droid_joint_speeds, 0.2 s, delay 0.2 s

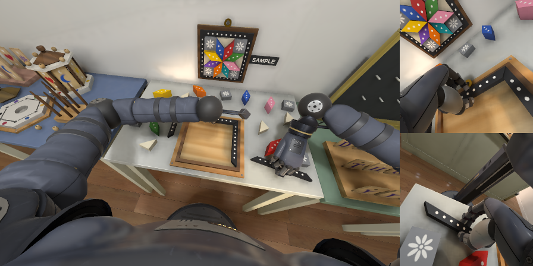R joints 63 59 -71 114 111 -103 -106, 338 -245 19, 0 0 -100, -96 28 0, 14, tips 15 30 124, 24 58 126, 6 59 125, -10 40 62, -21 40 56. L joints 68 22 -81 113 28 -94 82, 514 6 29, 10 0 -99, -99 2 -10, 5, tips 15 -34 124, 16 -63 125, 6 -45 63, -10 -43 56, -22 -42 51. Torso joints 591. Base. Camera 121 10 491, 56 8 -83, 14 -99 0

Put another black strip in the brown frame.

[0.02, 0.00, 0.01, 0.01, 0.02, -0.02, 0.02, 1.00, 0.000, 0.000, 0.000, 0.000, 0.000, 0.000, 0.000, 0.000, 0.000, 0.001, 0.005, -0.016, -0.002, 0.004, -0.005, 0.00, 0.00, 0.00, 0.00, 0.00, 0.00, 0.00, 1.00, -0.003, 0.026, 0.008, -0.005, -0.026, 0.009, 0.000, 0.000, 0.000, 0.000, 0.000, 0.000, 0.000, 0.000, 0.000, 0.000, 0.000, 0.000, 0.00]
